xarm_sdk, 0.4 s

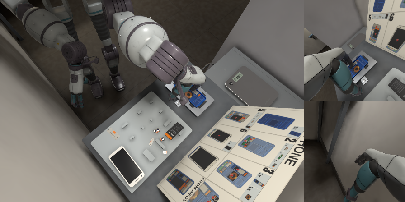R 335 -122 572, 0 1 -100, 82 -57 0, 119, tips 21 -14 152, 30 130 154, 6 130 154. L 629 272 881, 1 -9 -100, 11 -99 9, 53, tips 21 -7 154, 21 -108 154, 9 -54 93. Base. Camera 832 25 1482, -33 19 -93, 38 92 5
right.set_servo_cartesian([335.1, -121.8, 572.2, -179.8, -0.5, 55.4])
right.set_gripper_position(850)
right.move_thumb(21.3, -13.7, 151.9)
right.move_index(29.9, 129.6, 153.6)
right.move_middle(5.8, 130.3, 154.5)
left.set_servo_cartesian([628.6, 271.9, 880.7, 174.9, -0.1, 6.4])
left.set_gripper_position(382)
left.move_thumb(21.2, -7.3, 153.5)
left.move_index(20.6, -108.1, 154.1)
left.move_middle(8.6, -54.1, 92.9)
base.move(0.0, 0.0, 0.0)

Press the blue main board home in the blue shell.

right.set_servo_cartesian([337.2, -121.3, 572.6, -179.8, -0.4, 55.4])
right.move_thumb(21.2, -13.5, 151.9)
right.move_index(30.0, 129.5, 153.6)
right.move_middle(5.7, 130.2, 154.5)
left.set_servo_cartesian([628.4, 270.1, 878.8, 172.7, 0.6, 6.4])
left.move_thumb(21.0, -7.4, 153.5)
left.move_index(21.1, -108.3, 154.5)
left.move_middle(8.6, -54.1, 93.0)
base.move(0.1, -0.1, 0.0)
